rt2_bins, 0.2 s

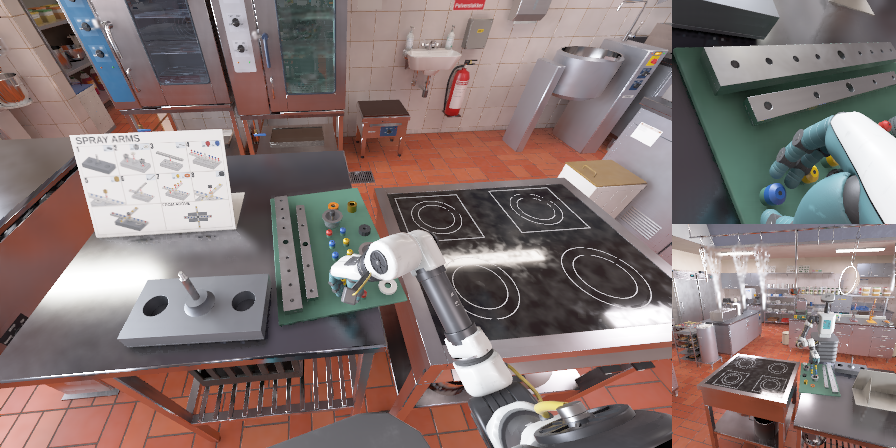R 412 -162 36, -7 -5 -100, 86 51 -9, 25, tips 14 27 124, 23 68 126, 5 68 125, -10 42 60, -22 41 54. Base. Head -17 44. Camera 71 -28 622, 69 -21 -69, -29 -96 0

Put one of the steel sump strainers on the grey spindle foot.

0 128 128 141 128 128 128 189 129 128 129 128 128 128 128 128 128 128 129 128 129 127 130 128 128 128 128 128
